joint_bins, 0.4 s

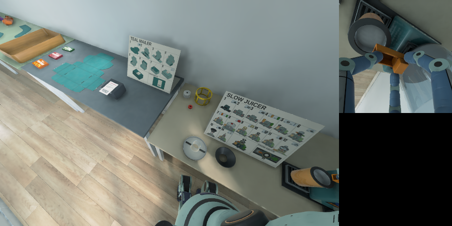R joints 59 19 106 -4 39 50, 210 -460 957, -7 -25 -97, -25 -93 26, 41, tips 0 -32 146, 23 12 147, -24 12 147. Torso joints 228. Base. Camera 42 226 1462, 52 12 -85, 23 -97 0

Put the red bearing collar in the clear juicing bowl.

128 127 127 128 129 128 79 128 128 128 127 128 128 129 128 128 128 128 128 128
